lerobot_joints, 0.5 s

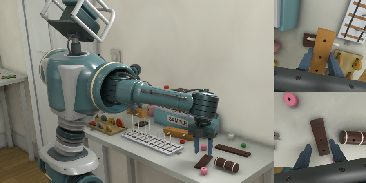R joints 78 63 -99 110 -102 74 -155, 407 -294 52, 0 0 -100, 40 -92 0, 46. L joints 59 47 -66 103 70 -95 -32, 452 223 92, 0 0 -100, -99 -13 0, 36. Torso joints 430. Base. Camera -650 -1330 762, 56 78 -29, 80 -60 -6
{"right_j1.pos": 78.3, "right_j2.pos": 63.1, "right_j3.pos": -99.3, "right_j4.pos": 109.7, "right_j5.pos": -101.9, "right_j6.pos": 73.5, "right_j7.pos": -154.7, "right_grip.pos": 42, "left_j1.pos": 59.4, "left_j2.pos": 46.9, "left_j3.pos": -65.6, "left_j4.pos": 103.2, "left_j5.pos": 70.2, "left_j6.pos": -95.5, "left_j7.pos": -31.7, "left_grip.pos": 33, "t1.pos": 430.0, "forward.pos": 0.0, "left.pos": 0.0, "turn_left.pos": 0.0}

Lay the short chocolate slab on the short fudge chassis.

{"right_j1.pos": 78.5, "right_j2.pos": 63.2, "right_j3.pos": -99.2, "right_j4.pos": 109.8, "right_j5.pos": -101.8, "right_j6.pos": 73.7, "right_j7.pos": -154.7, "right_grip.pos": 42, "left_j1.pos": 68.1, "left_j2.pos": 28.6, "left_j3.pos": -71.6, "left_j4.pos": 105.8, "left_j5.pos": 73.5, "left_j6.pos": -101.7, "left_j7.pos": -11.1, "left_grip.pos": 32, "t1.pos": 428.7, "forward.pos": -0.1, "left.pos": 0.0, "turn_left.pos": 0.0}
